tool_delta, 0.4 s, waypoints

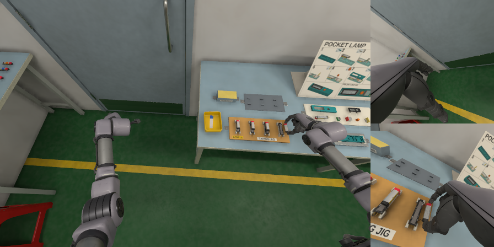R 534 784 339, -15 99 1, 19 2 98, 30, tips 14 15 124, 23 75 126, 5 45 67, -12 41 59, -27 39 53. L -356 811 357, -20 98 -3, 60 10 -79, 96, tips 15 12 123, 26 -105 124, 5 -106 125, -16 -106 122, -40 -102 103. Base. Camera 1644, 0 91 42, 100 0 0

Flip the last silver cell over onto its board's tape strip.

R511500495495464500485t502506500i499493499m500500500r500501500l500500500 L500500500 B500500500
